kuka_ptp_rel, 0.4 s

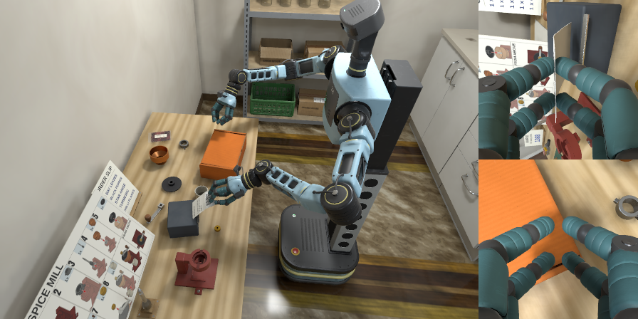R joints 43 40 -44 93 75 -61 63, 575 -112 953, 35 60 -72, 86 -51 0, 6, tips 19 -11 131, 19 11 131, -19 11 131, -19 -11 131. L joints 55 78 -85 124 1 -57 94, 532 335 951, 84 18 -51, -50 -10 -86, 0, tips 19 3 131, 19 -10 131, -19 -9 130, -19 4 130. Torso joints 732. Base. Camera 375 1048 1862, 6 -71 -70, -100 -9 0

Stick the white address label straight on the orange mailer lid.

R: PTP_REL {A1 0.03, A2 -0.05, A3 -0.02, A4 -0.11, A5 0.02, A6 -0.01, A7 -0.05}
L: PTP_REL {A1 0.22, A2 0.55, A3 0.51, A4 1.02, A5 0.85, A6 -0.50, A7 -0.61}
